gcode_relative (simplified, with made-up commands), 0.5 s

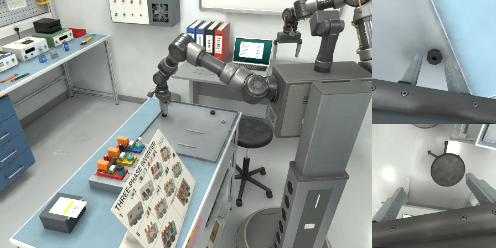R 456 -4 348, 0 0 -100, 0 100 0, 110. L 446 670 50, -1 0 -100, 90 44 -1, 41. Base. Camera -1037 593 928, 83 -3 -55, -5 -100 -3

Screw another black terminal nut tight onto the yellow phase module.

T2 G91 G1 X0.5 Y-0.2 Z-20.8 A0.0 B0.1 C-0.4 S1.2
